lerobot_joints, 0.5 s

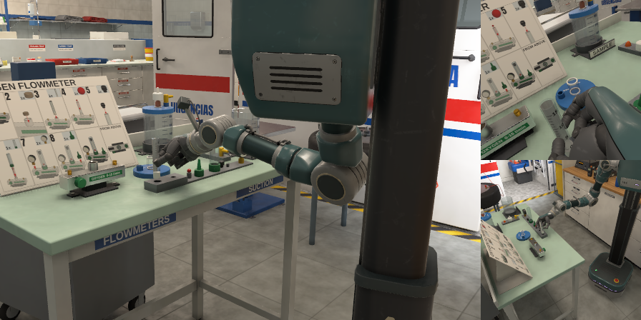R joints -9 20 21 104 17 -41 72, 527 -403 70, 72 34 -61, 42 -91 0, 5, tips 18 32 106, 18 60 108, 6 43 67, -10 40 59, -21 40 54. Torso joints 765. Base. Camera -106 652 395, 34 -91 -25, -94 -35 2
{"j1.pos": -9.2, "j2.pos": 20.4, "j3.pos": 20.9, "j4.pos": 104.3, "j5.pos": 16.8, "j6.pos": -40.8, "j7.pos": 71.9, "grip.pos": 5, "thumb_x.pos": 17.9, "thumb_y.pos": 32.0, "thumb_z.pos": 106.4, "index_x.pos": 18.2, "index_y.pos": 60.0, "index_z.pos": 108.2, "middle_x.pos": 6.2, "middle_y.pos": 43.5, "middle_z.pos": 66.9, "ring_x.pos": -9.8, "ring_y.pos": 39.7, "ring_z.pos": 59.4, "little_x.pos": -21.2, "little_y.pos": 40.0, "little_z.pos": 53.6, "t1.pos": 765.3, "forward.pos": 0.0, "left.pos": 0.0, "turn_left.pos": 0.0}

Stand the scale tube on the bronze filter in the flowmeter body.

{"j1.pos": 6.7, "j2.pos": 17.3, "j3.pos": 13.9, "j4.pos": 102.1, "j5.pos": 6.4, "j6.pos": -51.9, "j7.pos": 75.8, "grip.pos": 0, "thumb_x.pos": 17.6, "thumb_y.pos": 34.4, "thumb_z.pos": 105.0, "index_x.pos": 19.2, "index_y.pos": 54.4, "index_z.pos": 105.5, "middle_x.pos": 6.2, "middle_y.pos": 44.5, "middle_z.pos": 63.0, "ring_x.pos": -9.8, "ring_y.pos": 40.8, "ring_z.pos": 57.3, "little_x.pos": -21.3, "little_y.pos": 41.2, "little_z.pos": 50.9, "t1.pos": 766.1, "forward.pos": 0.0, "left.pos": 0.0, "turn_left.pos": 0.0}
